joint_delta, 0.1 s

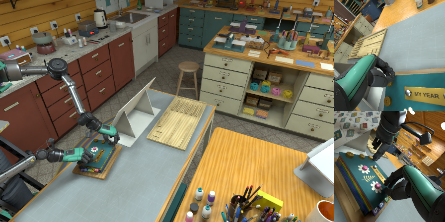R joints 22 14 -55 94 -13 -42 42, 482 79 82, 39 19 -90, 80 43 43, 2, tips 16 39 124, 23 56 126, 6 56 126, -10 40 66, -21 39 60. L joints 82 42 -112 88 39 -56 94, 560 218 79, 2 1 -100, -93 -37 -2, 0, tips 17 -43 124, 24 -53 126, 6 -55 125, -10 -40 66, -21 -39 59. Torso joints 352. Base. Camera 990 -572 977, -12 78 -61, 99 16 1

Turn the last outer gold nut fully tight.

R499498499488497504501517t498483503i500499500m500499500r500500500l500500500 L499499500495502501499501t499498499i499504499m500502499r500500500l500500500 B500500500
